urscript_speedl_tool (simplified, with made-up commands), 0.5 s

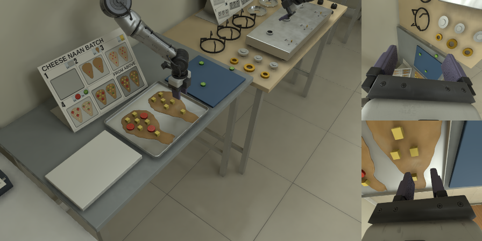R 2 982 1104, 0 100 -1, 61 0 79, 36. L 461 774 1474, -54 71 45, 54 71 -46, 94. Base. Camera 1065, 0 72 69, 100 -1 0

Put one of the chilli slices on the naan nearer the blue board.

right: speedl(in_tool([-0.018, 0.264, -0.012, 0.00, 0.00, -0.77]), a=5)
right: rq_move(157)
left: speedl(in_tool([0.000, 0.000, 0.000, 0.00, 0.00, 0.00]), a=5)
left: rq_move(0)
set_base([0.000, 0.000, 0.000])
